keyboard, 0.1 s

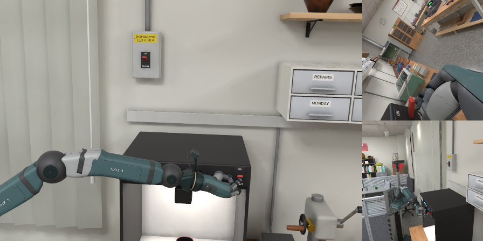R 201 476 1223, 73 1 68, 62 42 -67, 0, tips 21 44 81, 17 48 124, 6 44 74. Camera 1814, 1 22 98, 100 -2 0

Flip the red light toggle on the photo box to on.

> a11 f1 s2
